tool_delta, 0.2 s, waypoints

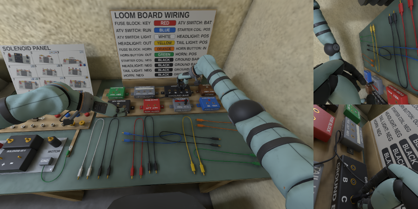R 146 480 567, 3 100 4, -83 0 56, 0, tips 7 30 104, 14 46 105, 5 38 53. L -139 377 310, 26 71 65, -93 0 37, 12, tips 14 -22 91, 14 -57 92, 6 -36 62. Base. Head -3 43. Camera 544, 0 75 67, 100 -1 0

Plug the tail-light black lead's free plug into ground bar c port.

R498499497500500500500t510530485i505471483m500500500 L500500500500500500499t500501499i500499500m500500500 B500500500
